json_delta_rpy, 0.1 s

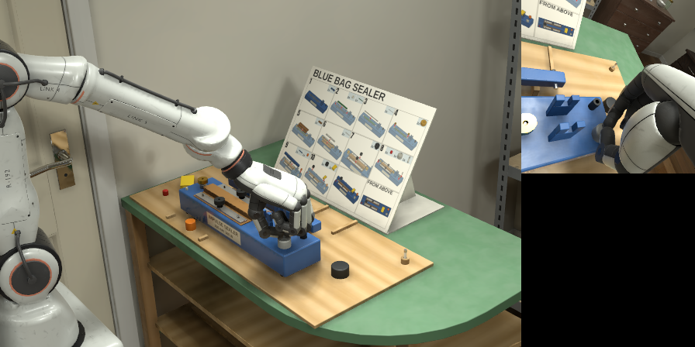R 558 -128 89, 2 -1 -100, 79 -61 3, 0, tips 25 56 155, 26 75 157, 9 61 105, -14 57 94, -30 56 84. Base. Camera -321 -1293 960, 52 73 -44, 80 -60 -5

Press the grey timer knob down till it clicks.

{"arm": {"position": {"x": 0.9, "y": -0.8, "z": -0.3}, "thumb": {"thumb_x": 0.5, "thumb_y": 2.1, "thumb_z": -1.5}, "index": {"index_x": 0.9, "index_y": -2.8, "index_z": -1.7}, "middle": {"middle_x": 0.1, "middle_y": -0.6, "middle_z": -2.6}, "ring": {"ring_x": 0.1, "ring_y": 0.0, "ring_z": -1.6}, "little": {"little_x": -0.2, "little_y": 0.0, "little_z": -2.0}}}
